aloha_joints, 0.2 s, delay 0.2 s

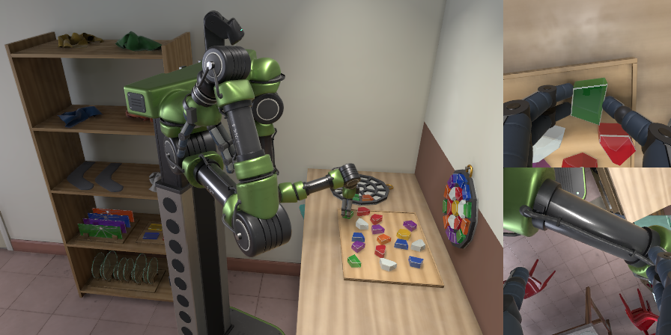R joints 29 79 129 20 115 -14, 232 -344 1447, 0 0 -100, 100 0 0, 126, tips 0 -75 146, 12 74 147, -12 74 147. L joints 38 -5 110 -35 -85 -121, 344 502 837, 0 0 -100, -17 99 0, 30, tips 0 25 145, 12 -22 147, -12 -23 146. Torso joints 644. Base. Camera 754 -1014 1855, -45 76 -46, 87 50 -2
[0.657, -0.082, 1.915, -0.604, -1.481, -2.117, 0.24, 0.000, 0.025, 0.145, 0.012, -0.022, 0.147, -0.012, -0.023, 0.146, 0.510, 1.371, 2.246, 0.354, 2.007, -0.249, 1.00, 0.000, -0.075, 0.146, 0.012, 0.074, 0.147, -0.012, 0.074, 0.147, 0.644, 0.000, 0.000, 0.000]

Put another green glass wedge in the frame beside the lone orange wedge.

[0.670, -0.058, 1.995, -0.601, -1.563, -2.179, 0.12, 0.000, 0.016, 0.143, 0.012, -0.015, 0.145, -0.012, -0.016, 0.144, 0.510, 1.372, 2.246, 0.354, 2.007, -0.249, 1.00, 0.000, -0.075, 0.146, 0.012, 0.074, 0.147, -0.012, 0.074, 0.147, 0.644, 0.000, 0.000, 0.000]
